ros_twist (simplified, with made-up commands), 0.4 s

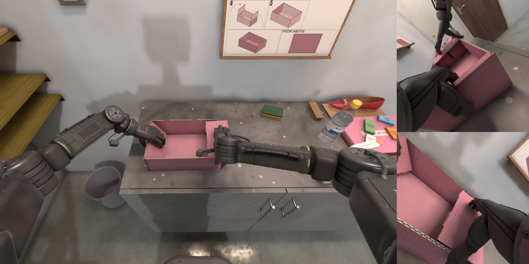R 520 -58 884, 12 0 -99, 99 -1 12, 81, tips 15 -31 90, 17 110 90, 3 109 91, -11 111 87, -26 105 70. L 541 196 847, 1 -13 -99, -6 99 -13, 41, tips 13 -15 104, 17 -66 105, 3 -71 105, -10 -67 102, -23 -67 92. Base. Head 2 51. Camera 122 3 1467, 63 2 -78, 3 -100 0

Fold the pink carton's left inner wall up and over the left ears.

right_twist: {linear: {x: 0.000, y: 0.000, z: 0.000}, angular: {x: 0.00, y: 0.00, z: 0.00}}
right_gripper: {position: 0.081}
right_thumb: {thumb_x: 0.000, thumb_y: 0.000, thumb_z: 0.000}
right_index: {index_x: 0.000, index_y: 0.000, index_z: 0.000}
right_middle: {middle_x: 0.000, middle_y: 0.003, middle_z: -0.001}
right_ring: {ring_x: 0.000, ring_y: 0.000, ring_z: 0.000}
right_little: {little_x: 0.000, little_y: 0.000, little_z: 0.000}
left_twist: {linear: {x: -0.002, y: 0.014, z: -0.017}, angular: {x: 0.21, y: 0.02, z: 0.00}}
left_gripper: {position: 0.023}
left_thumb: {thumb_x: 0.003, thumb_y: -0.023, thumb_z: -0.005}
left_index: {index_x: 0.000, index_y: 0.017, index_z: -0.003}
left_middle: {middle_x: 0.000, middle_y: 0.019, middle_z: -0.003}
left_ring: {ring_x: 0.000, ring_y: 0.007, ring_z: 0.001}
left_little: {little_x: 0.001, little_y: 0.014, little_z: 0.000}
cmd_vel: {linear: {x: 0.000, y: 0.000}, angular: {z: 0.000}}
head: {pan: 0.00, tilt: 0.00}
